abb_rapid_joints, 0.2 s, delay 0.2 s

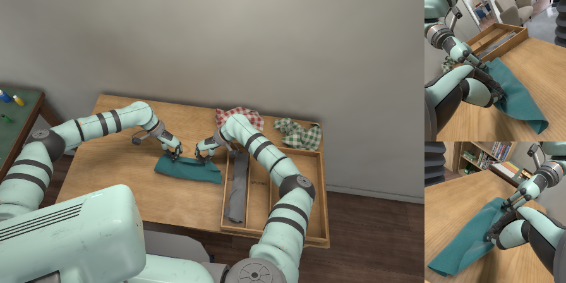R joints 58 36 -64 69 131 -79 -33, 456 -85 68, -29 1 -96, 0 100 1, 0, tips 14 37 103, 17 49 105, 4 44 104. L joints 65 32 -74 68 134 -69 -33, 452 33 71, -29 -1 -96, 0 100 -1, 0, tips 11 -39 102, 19 -44 105, 3 -46 105. Torso joints 311. Base. Camera 52 -138 985, 47 3 -88, 14 -99 3
T_ROB_R: MoveAbsJ [58.2,36.1,-63.9,69.2,131.1,-78.6,-33.4], vmax, fine, tool0;
T_ROB_R: g_MoveTo 0.0;
T_ROB_R: Set_thumb [14.0,37.1,102.5];
T_ROB_R: Set_index [16.6,49.4,105.2];
T_ROB_R: Set_middle [3.6,43.9,104.0];
T_ROB_L: MoveAbsJ [65.2,32.3,-74.4,68.5,133.9,-69.1,-33.3], vmax, fine, tool0;
T_ROB_L: g_MoveTo 0.0;
T_ROB_L: Set_thumb [11.3,-39.3,102.0];
T_ROB_L: Set_index [18.7,-44.0,104.6];
T_ROB_L: Set_middle [2.8,-45.6,105.1];
Set_torso [311.2];
Set_base [0.0,0.0,0.0];

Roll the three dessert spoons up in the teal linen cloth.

T_ROB_R: MoveAbsJ [59.5,30.6,-63.6,56.5,135.1,-84.1,-37.2], vmax, fine, tool0;
T_ROB_R: Set_thumb [16.6,58.7,91.1];
T_ROB_R: Set_index [16.6,29.6,96.1];
T_ROB_R: Set_middle [3.7,38.0,100.3];
T_ROB_L: MoveAbsJ [65.0,26.4,-73.0,55.3,139.0,-75.9,-37.6], vmax, fine, tool0;
T_ROB_L: Set_thumb [16.1,-59.7,90.5];
T_ROB_L: Set_index [15.9,-27.2,95.7];
T_ROB_L: Set_middle [4.1,-36.2,100.3];
